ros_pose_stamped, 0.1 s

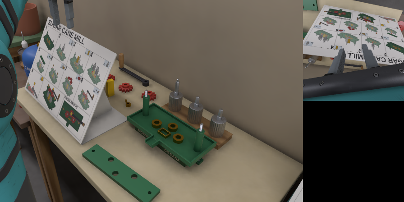R 354 454 323, -1 1 -100, -49 87 1, 40. Base. Camera 88 -318 591, 51 64 -57, 80 -60 4
pose: {position: {x: 0.3538, y: 0.4535, z: 0.3228}, orientation: {x: 0.254, y: -0.967, z: -0.005, w: 0.002}}
gripper: {position: 0.0397}
base: {forward: 0.0000, left: 0.0000, turn_left: 0.000}

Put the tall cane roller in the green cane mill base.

pose: {position: {x: 0.4118, y: 0.4097, z: 0.3155}, orientation: {x: 0.366, y: -0.931, z: -0.001, w: -0.002}}
